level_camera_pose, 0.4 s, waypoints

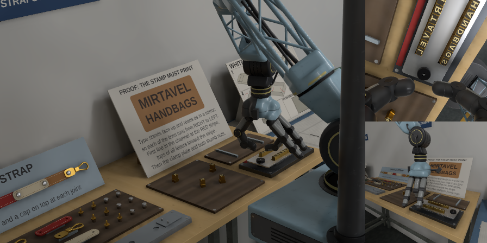R 194 749 1713, 0 100 -1, 92 0 -39, 25, tips 0 -29 157, 30 122 159, 0 19 158, -30 122 159. Base. Camera 809, -2 35 94, 100 6 0
R549687678500600499592500461025t500500500i500500500m500500500r500500500 B500500500

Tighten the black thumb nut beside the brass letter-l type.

R549693678500600500598500478029t500502500i500503498m500506502r500504497
